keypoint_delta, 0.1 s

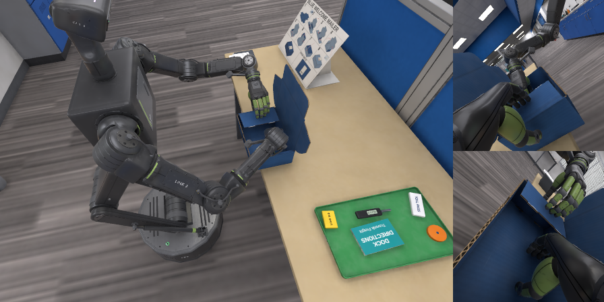R 134 866 638, 15 99 2, -6 -2 100, 61, tips 14 7 124, 20 84 125, 4 84 125, -12 84 122, -28 87 109. L 77 799 782, 8 91 -41, -17 42 89, 61, tips 15 -9 124, 21 -85 125, 4 -85 125, -13 -85 122, -28 -86 109. Base. Camera 1664, -6 81 58, 100 7 0

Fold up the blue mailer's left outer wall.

R500511498498501503498502494t501503500i501499500m500500500r500500500 L501501500498502504500499496t500500500i500500500m500500500r500501500l500501500 B500500500
